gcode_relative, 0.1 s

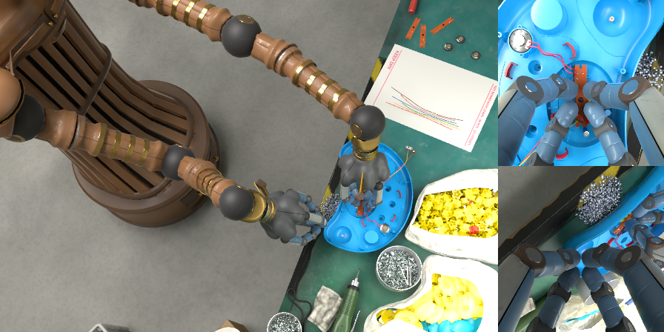R 866 -178 830, 56 24 -79, 79 13 60, 10, tips 0 -15 179, 15 0 179, 0 15 179, -15 0 179. L 952 -61 790, 12 -36 -93, -55 -80 24, 16, tips 0 17 179, 19 0 179, 0 -19 179, -18 0 179. Camera 1021 -472 2180, -26 26 -93, 91 39 -15

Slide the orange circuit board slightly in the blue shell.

T1 G91 G1 X0.0 Y0.0 Z0.0 A0.0 B0.0 C0.0 S9.7
T2 G91 G1 X0.0 Y0.0 Z0.0 A0.0 B0.0 C0.0 S13.4
T2 M100 (thumb) 0.0 0.5 -0.9
